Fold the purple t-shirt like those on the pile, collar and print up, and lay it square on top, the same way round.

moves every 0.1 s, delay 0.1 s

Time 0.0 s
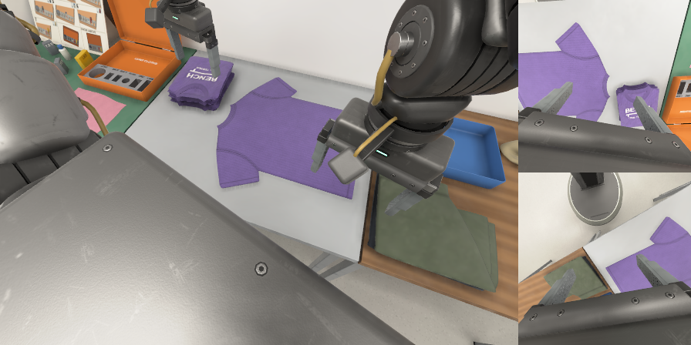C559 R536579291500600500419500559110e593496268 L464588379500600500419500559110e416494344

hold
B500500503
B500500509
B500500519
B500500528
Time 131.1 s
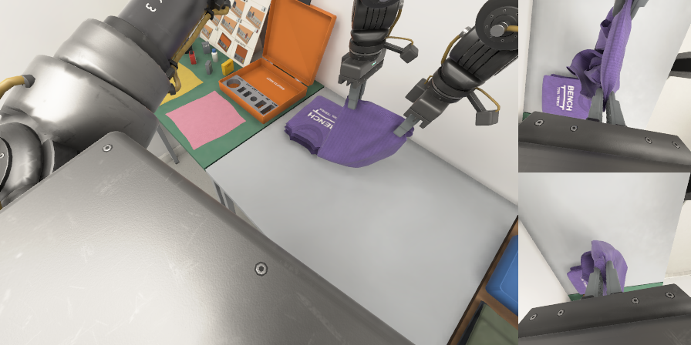C559 R586606344492599510430501429008e606526279 L563606366514598486429500429008e495522358

B448503448
R501503504 B457502456
B469501469
R499499501 L499499502 B482501484
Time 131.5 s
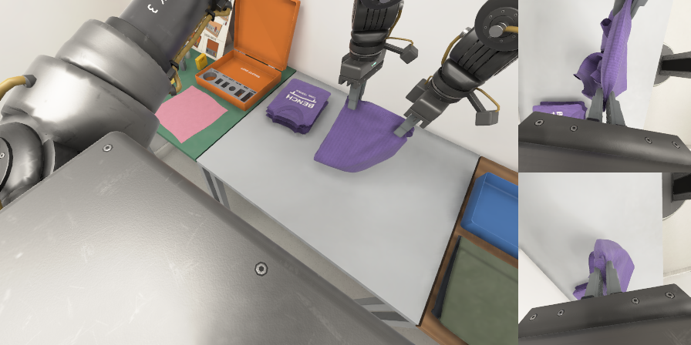C559 R586607344491599509429500429008e605526279 L563607366514598486429500429008e495522357

R498500504 L498501504
R499502507499500500500
hold
hold
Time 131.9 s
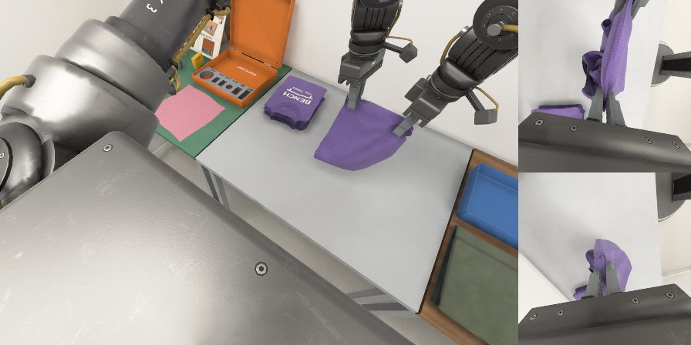C559 R586607343491599508430500429008e604526277 L563607366514598485430499429008e495522355

hold
hold
hold
R500501501
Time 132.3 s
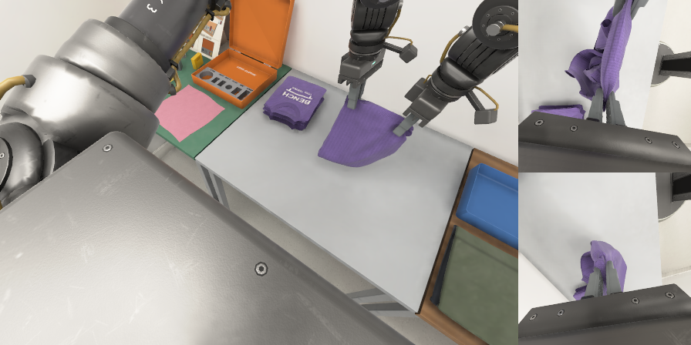C559 R586607344491599509429500429008e604526279 L563607366514598486429500429008e495522357

hold
hold
hold
B500500500
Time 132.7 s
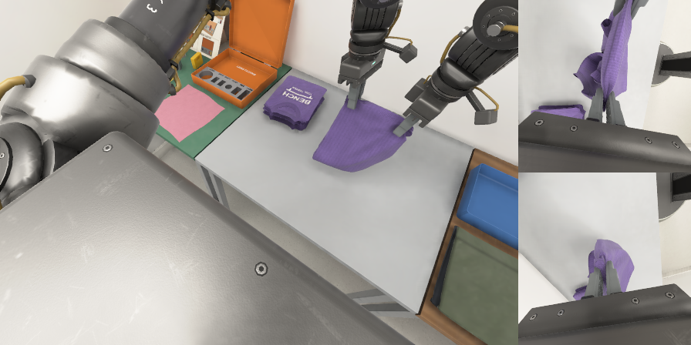C559 R586607343491599508430500429008e604526278 L563607366514598486429500429008e495522356

hold
hold
hold
hold
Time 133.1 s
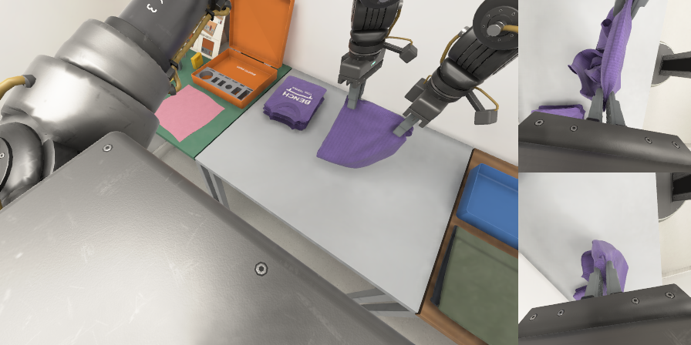C559 R586607343491599509430500429008e605526278 L563607366514598486429500429008e495522356

hold
hold
hold
hold
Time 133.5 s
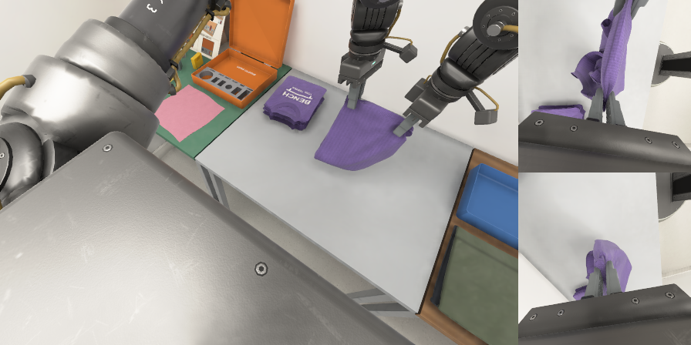C559 R586607343491599509430500429008e605526278 L563607366514598486429500429008e495522356

hold
hold
hold
hold
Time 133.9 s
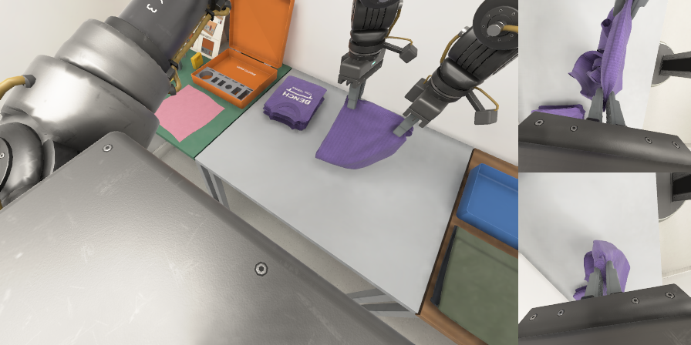C559 R586607343491599509430500429008e605526278 L563607366514598486429500429008e495522356

hold
hold
hold
hold
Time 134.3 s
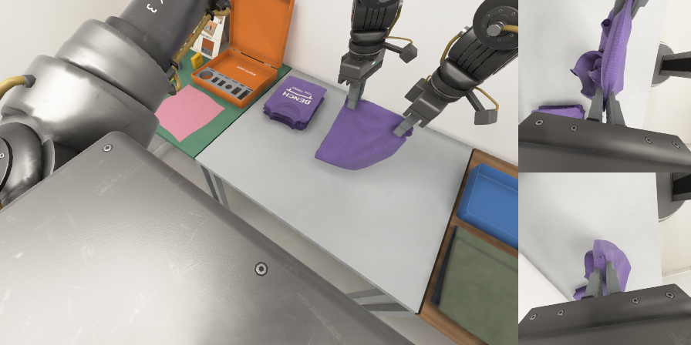C559 R586607343491599509430500429008e605526278 L563607366514598486429500429008e495522356

hold
hold
hold
hold
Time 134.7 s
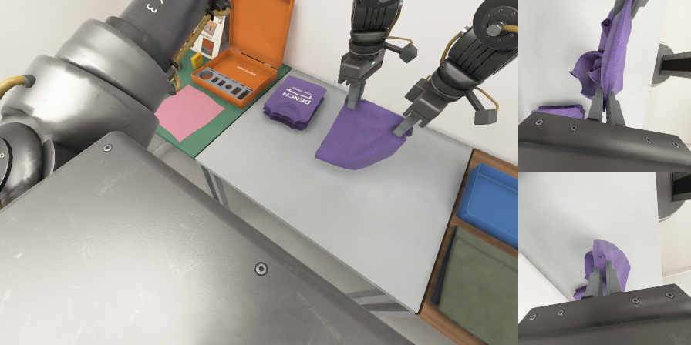C559 R586607343491599509430500429008e605526278 L563607366514598486429500429008e495522356

hold
hold
hold
hold
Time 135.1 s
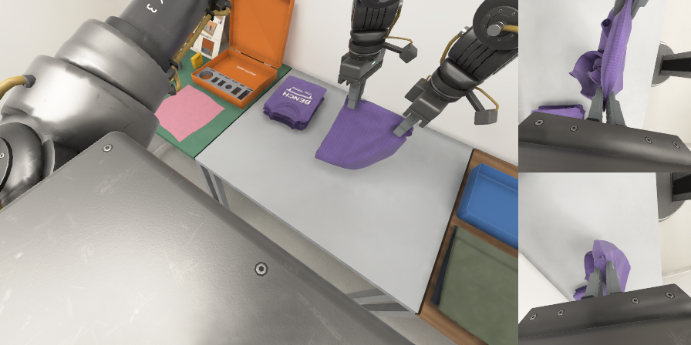C559 R586607343491599509430500429008e605526278 L563607366514598486429500429008e495522356

hold
hold
hold
hold
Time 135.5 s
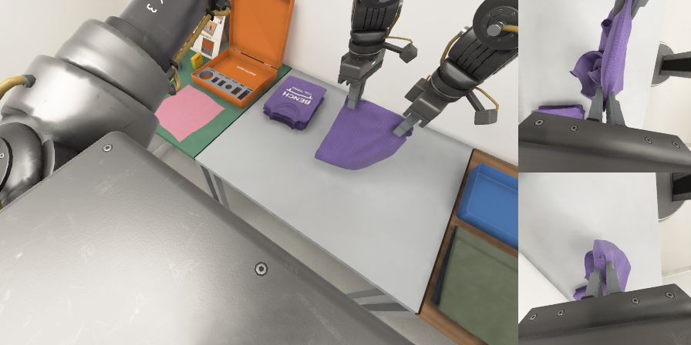C559 R586607343491599509430500429008e605526278 L563607366514598486429500429008e495522356

hold
hold
hold
hold
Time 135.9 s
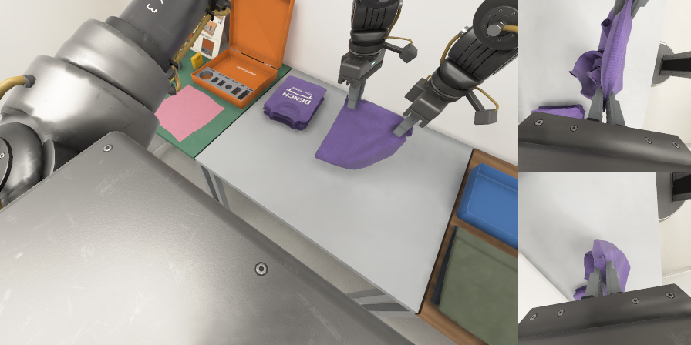C559 R586607343491599509430500429008e605526278 L563607366514598486429500429008e495522356

hold
hold
R502507503501499500500 L501507501501499500500
R505516506501498499500 L502516503501498499500
R507526507502497498500 L503525505502497498500
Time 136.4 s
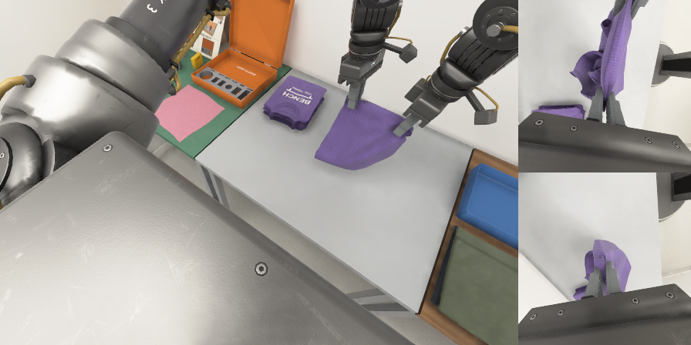C559 R586609344491599509430501428008e604528279 L563609366514598487430500428008e495524357

R507531508503497497500 L503531506503497497500
R505534506504497497500 L501534503503496497500
R503535503504496497500 L499535499504496496500
R499534498504496496500 L497533494505496496500
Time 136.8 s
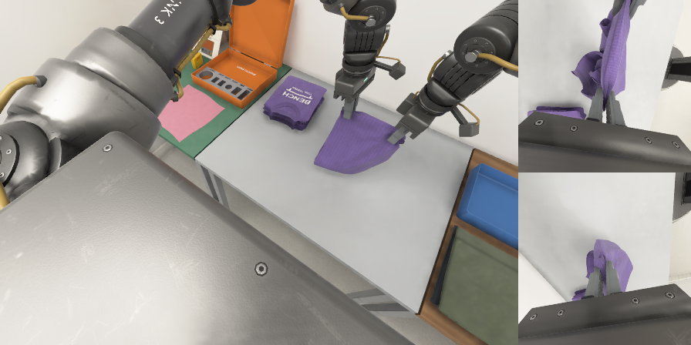C559 R588621347495599513434506425008e605536280 L564621368518598491434505425008e493532359

R496532494505497496500 L494532491505497496500
R493530490505497496500 L491530487505497496500
R491528487505497496500e510514495 L488529485505497496500
R489528485505498496500e509512495 L487527483505498496500
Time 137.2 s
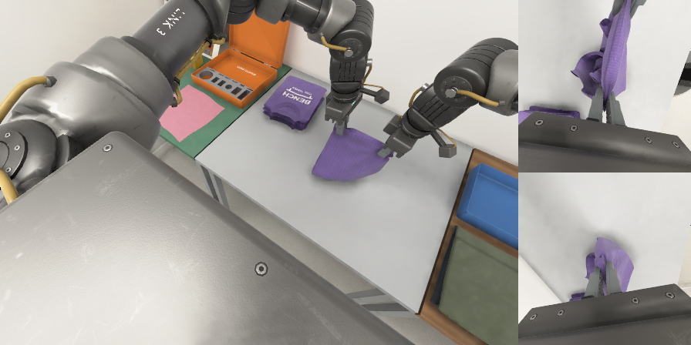C559 R587634344499598518438514422008e609543279 L561634364524597498438514422008e489540363

R488527484506498496500 L486527482505498496500
R487526483506499496500 L486526481505499496500
R488525483505499496500 L487526482505499496500
R487526481505499497500 L486526481505500496500
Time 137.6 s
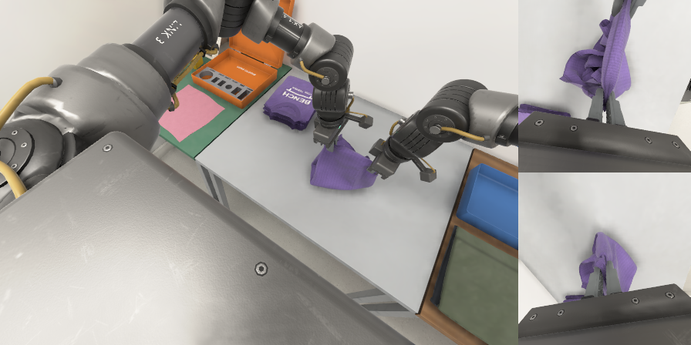C559 R582645338504597526441523423008e612549277 L556645357529596506441522422008e485547365

R486525481505500496500 L486525481505500496500
R485524480505500496500 L485524480505500496500
R484523480505500496500 L485523480505500496500
R484522478505500496500e496517502 L484522479505500496500
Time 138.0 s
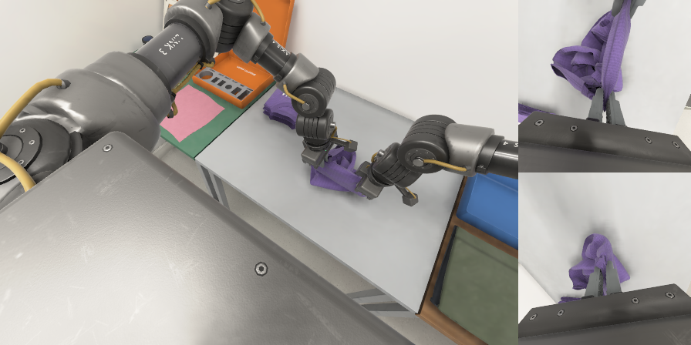C559 R576655330509594532443531424008e612557277 L551655349534593512443531424008e482555366

R483521478505500497500e492517503 L484521478505500496500
R484520478504500497500e490517504 L483520477504500497500
R483520477504500497500 L483520476504500497500e496526498
R482519476503500497500 L483519476503500498500e492532497
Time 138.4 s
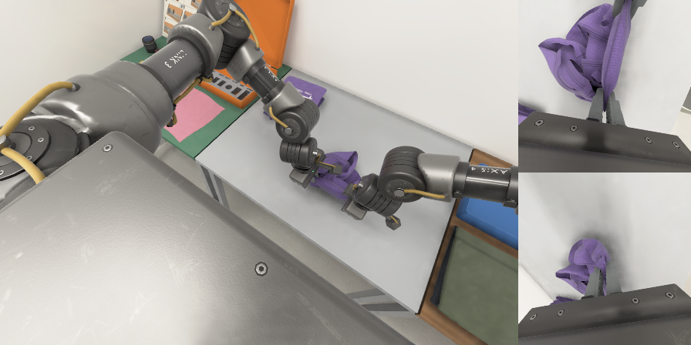C559 R570664321513592538444538426008e608565278 L544664340538591518445538426007e481565365

R483518476503500498500 L483518476503500498500
R482517476503500498500 L482517476503500498500
R482517475503500498500 L481517475503500498500
R483515477502500498500 L483515477502500498500
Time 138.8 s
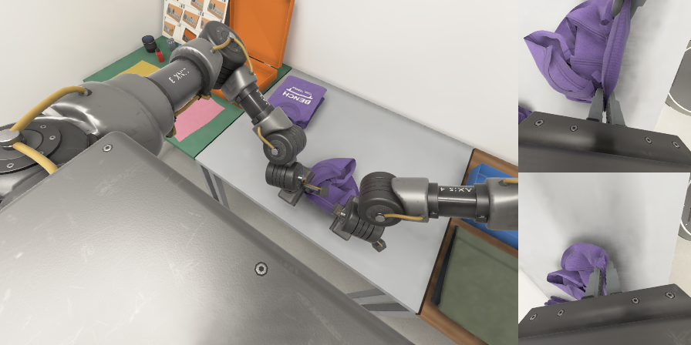C559 R563671311516589542446543428008e603573279 L537671330541589522446543428007e479576363

R484513479 L484513479e491524494
R487510483501500499500e491521497 L487509484501500499500e488523495
R491507488e496520494 L491507488e489519495
R496503493e499513495 L496503493e493511497
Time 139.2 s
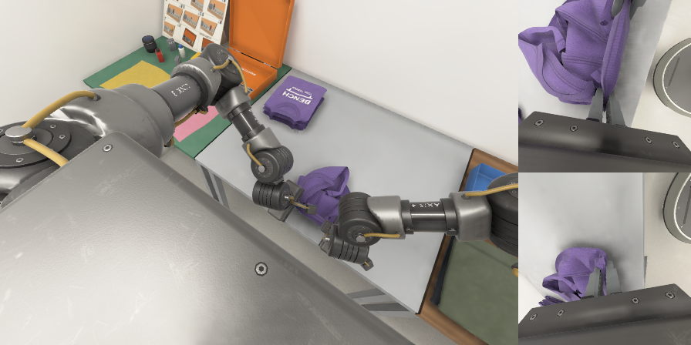C559 R557676304517588544446545429008e599582278 L531676323542588523446545428007e475585361

L499501497
hold
hold
hold
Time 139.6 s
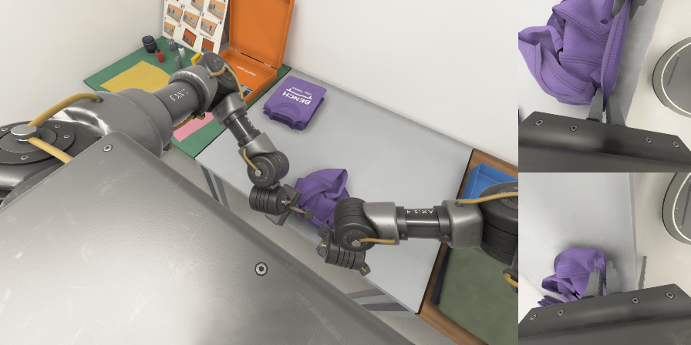C559 R556676303517588544446545429008e599583278 L530676322542588523446545429007e474586361

hold
R500500500
hold
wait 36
R498499497500500500525
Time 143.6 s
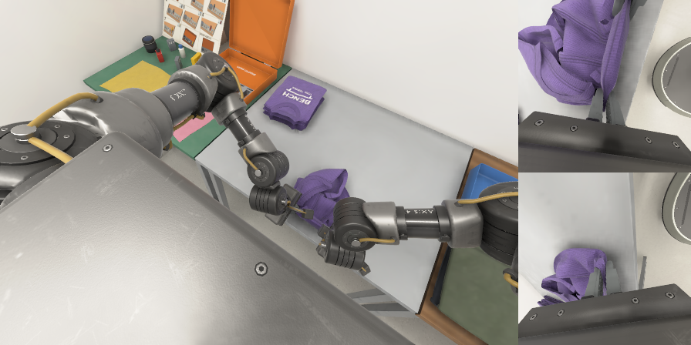C559 R556676303517588544446545429008e599583278 L530676322542588523446545428007e474586361

R496497495
R495496494
R496496494
R497498496
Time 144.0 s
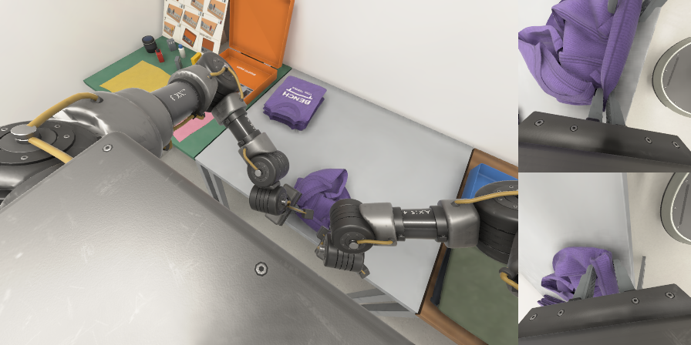C559 R555675300517588544446545429033e597583279 L530676322542588523446545428007e474586361

hold
R500500500
hold
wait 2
R498488497499499501500
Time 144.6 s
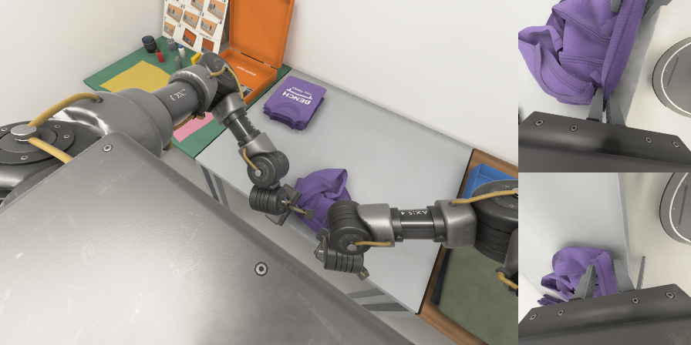C559 R554675300517588544446545429033e597583279 L530676322542588523446545428007e474586361

R497475494498497502500e499472511
R497463493497493502500e500456514
R499458494497489501500e506452510
R504463499499486499500e515464500
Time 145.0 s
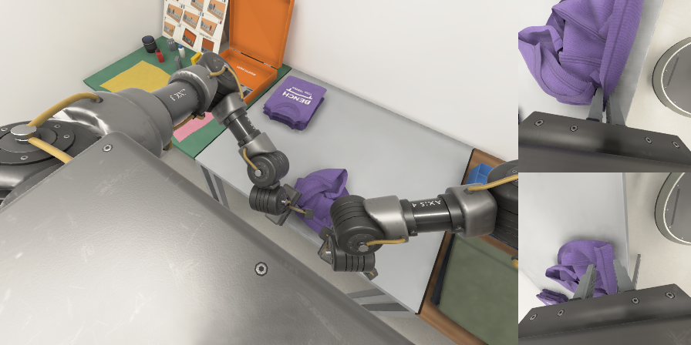C559 R553662298511590542452542423033e598569283 L530676322542588523446545428007e474586361

R509473505501484496500
R513482511503483495500
R514486513504483495500
R514488514505483496500e536501475
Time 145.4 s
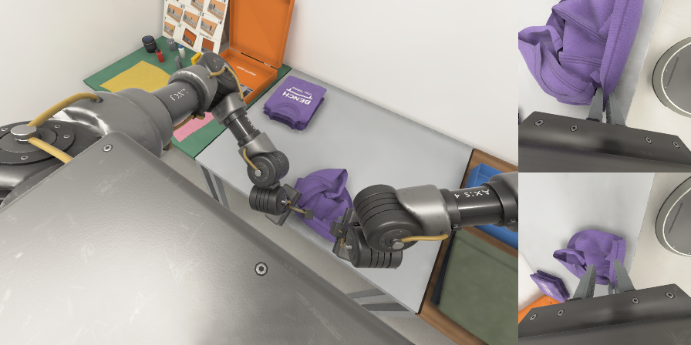C559 R558653301506588547473547416033e607562279 L530676322542588523446545428007e474586361

R514490514506484496500e538506471
R515492515507483496500
R515493516507483496500
R514494516508483497500
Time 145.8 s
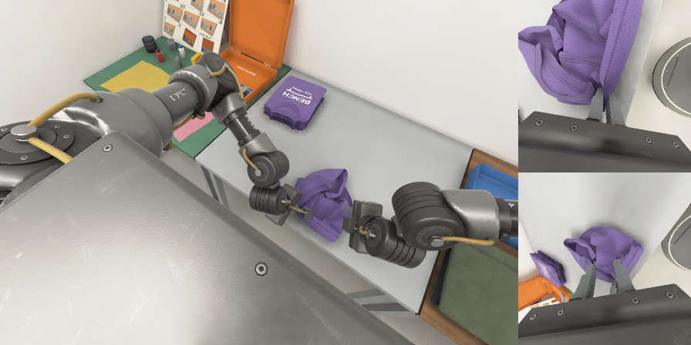C559 R563650307499584555496555416033e622565267 L530676322542588523446545428007e474586361

R513495516508483499500
R514496516508483500500
R513497516508483500500
R511499516508483501500
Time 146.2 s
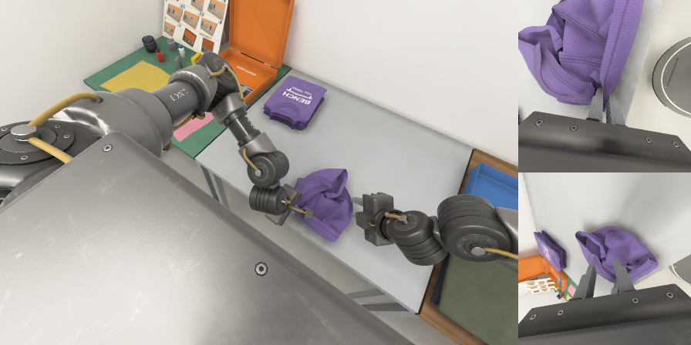C559 R569648314487578562515563424033e635570249 L530676322542588523446545429007e474586361

R509502516507483502500
R508503518507482503500
R507504519507482503500
R506506520507483504500e502504494
